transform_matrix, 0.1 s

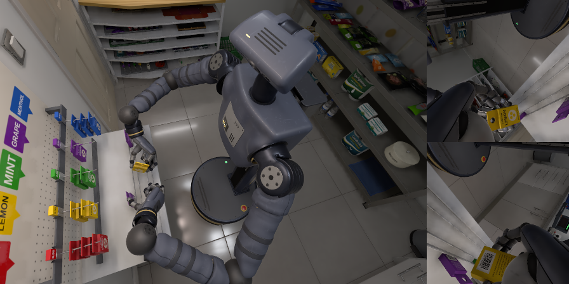R 475 -38 159, 52 67 -53, -85 33 -41, 47, tips 15 13 124, 23 76 126, 6 75 125, -10 43 56, -22 42 51. L 473 98 233, 49 -69 -52, 86 32 39, 75, tips 15 -1 124, 24 -92 125, 7 -92 126, -10 -41 66, -21 -39 59. Base. Camera 346 311 948, -23 -42 -88, -94 31 9
right matrix: 0.097 -0.850 0.518 0.475 -0.662 0.334 0.671 -0.038 -0.744 -0.408 -0.530 0.159; gripper: 0.047; thumb: 0.015 0.013 0.124; index: 0.023 0.076 0.126; middle: 0.006 0.075 0.125; ring: -0.010 0.043 0.056; little: -0.022 0.042 0.051
left matrix: 0.106 0.862 0.495 0.473 0.647 0.318 -0.693 0.098 -0.755 0.394 -0.524 0.233; gripper: 0.075; thumb: 0.015 -0.001 0.124; index: 0.024 -0.092 0.125; middle: 0.007 -0.092 0.126; ring: -0.010 -0.041 0.066; little: -0.021 -0.039 0.059
base: 0.000 0.000 0.000

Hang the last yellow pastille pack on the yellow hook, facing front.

right matrix: 0.230 -0.873 0.429 0.471 -0.664 0.182 0.725 -0.025 -0.711 -0.452 -0.538 0.165; gripper: 0.033; thumb: 0.016 0.025 0.123; index: 0.023 0.070 0.125; middle: 0.006 0.069 0.124; ring: -0.010 0.043 0.055
left matrix: 0.231 0.878 0.420 0.458 0.655 0.178 -0.734 0.076 -0.719 0.445 -0.534 0.230
